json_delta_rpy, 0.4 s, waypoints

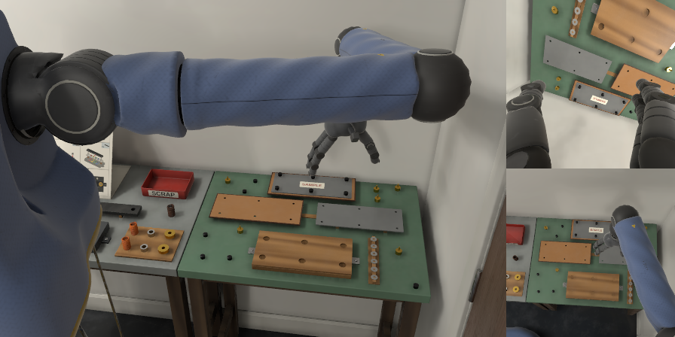R 554 -733 1047, 10 -3 -99, -16 99 -5, 152, tips 0 -92 177, 15 90 178, -15 90 178. Base. Camera -705 -554 1909, 82 5 -57, 4 -100 -3

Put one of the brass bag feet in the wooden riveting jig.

{"arm": {"position": {"x": -31.5, "y": -12.3, "z": -94.1}, "rotation": {"roll": 1.9, "pitch": 5.4, "yaw": 10.8}, "thumb": {"thumb_x": 0.0, "thumb_y": 0.1, "thumb_z": 0.0}, "index": {"index_x": 0.0, "index_y": -0.1, "index_z": 0.0}, "middle": {"middle_x": 0.0, "middle_y": -0.1, "middle_z": 0.0}}}
